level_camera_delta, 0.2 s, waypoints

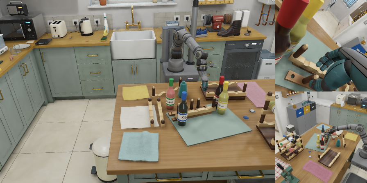R 409 751 1287, 0 100 0, -3 0 -100, 31, tips 12 18 105, 20 61 105, 5 62 105. Base. Camera 908, -2 51 86, 100 4 0

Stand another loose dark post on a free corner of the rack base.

R469526471500507500501t500500500i500499500m500500500 B500500500
